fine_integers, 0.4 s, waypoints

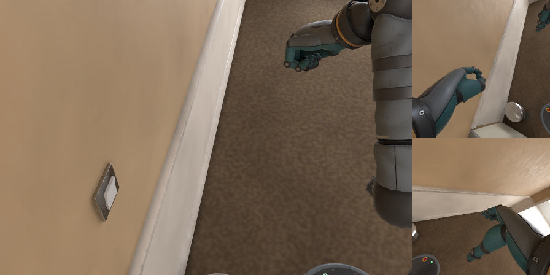R 324 16 1376, 0 0 -100, 100 0 0, 96, tips 15 -12 123, 21 106 124, 4 106 125, -13 107 122, -28 104 102. L 261 280 1434, 0 0 -100, -100 0 0, 0, tips 33 -81 94, 29 -112 120, 5 -39 68, -10 -37 64, -23 -36 64. Camera -63 728 1857, 55 -37 -75, -57 -82 -1
32366,1586,137577,-22198,-22214,24,9600,1492,-1200,12307,2112,10562,12425,393,10631,12533,-1256,10666,12164,-2816,10434,10224,26146,28041,143366,22206,-22181,17,0,3348,-8136,9405,2906,-11203,12033,504,-3940,6813,-959,-3716,6380,-2334,-3615,6424

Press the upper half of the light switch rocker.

32372,1586,137576,-22198,-22213,-3,9600,1492,-1200,12307,2112,10562,12425,393,10631,12533,-1256,10666,12164,-2816,10434,10224,26230,28979,142922,22281,-22649,-379,0,3324,-7765,9469,2906,-11046,12118,501,-4037,6435,-970,-3770,5880,-2165,-3698,5657
